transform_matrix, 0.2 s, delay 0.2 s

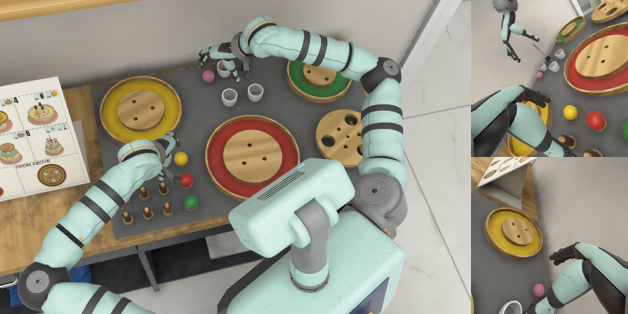R 622 -223 174, 0 0 -100, 91 42 0, 81, tips 13 -10 103, 18 89 104, 3 90 105. L 521 13 128, 0 0 -100, -56 83 0, 81, tips 13 10 103, 20 -89 104, 5 -89 105. Base. Camera 41 274 1226, 32 -32 -89, -64 -77 5
right matrix: -0.421 0.907 -0.001 0.622 0.907 0.421 0.001 -0.223 0.002 0.000 -1.000 0.174; gripper: 0.081; thumb: 0.013 -0.010 0.103; index: 0.018 0.089 0.104; middle: 0.003 0.090 0.105
left matrix: -0.829 -0.559 0.000 0.521 -0.559 0.829 -0.001 0.013 0.000 -0.001 -1.000 0.128; gripper: 0.081; thumb: 0.013 0.010 0.103; index: 0.020 -0.089 0.104; middle: 0.005 -0.089 0.105
base: 0.000 0.000 0.000

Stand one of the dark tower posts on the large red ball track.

right matrix: -0.423 0.906 -0.002 0.623 0.906 0.423 0.002 -0.222 0.003 -0.001 -1.000 0.174
left matrix: -0.872 -0.490 0.005 0.554 -0.490 0.872 0.002 0.025 -0.005 0.000 -1.000 0.086; gripper: 0.052; thumb: 0.013 -0.008 0.104; index: 0.020 -0.069 0.106; middle: 0.005 -0.071 0.105
